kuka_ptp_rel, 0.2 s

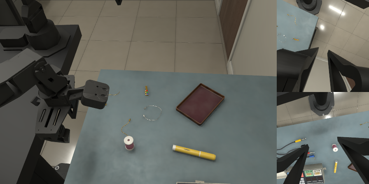R joints 56 33 57 -1 91 55, 350 -50 182, 2 -2 -100, -2 100 -2, 66. L joints 12 4 83 -1 93 16, 430 392 262, -2 2 -100, -6 100 2, 21. Camera 556 -312 633, -9 63 -77, 100 6 -7

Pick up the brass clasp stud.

L: PTP_REL {A1 4.31, A2 1.93, A3 -0.24, A4 -0.26, A5 -1.94, A6 10.80}
L: GRIP(13.3)
